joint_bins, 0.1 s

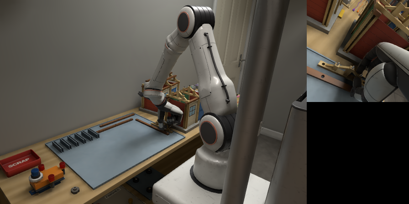R joints 18 25 121 -73 50 113, 495 -274 17, 0 0 -100, -11 -99 0, 0, tips 25 53 154, 27 79 157, 9 62 95, -14 58 85, -30 58 76. Torso joints 580. Base. Camera -208 623 616, 63 -69 -36, -73 -68 4

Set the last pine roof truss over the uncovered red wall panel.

128 128 128 128 128 128 1 128 128 128 128 128 128 128 128 127 128 128 127 128 128 127 128 128 128 128
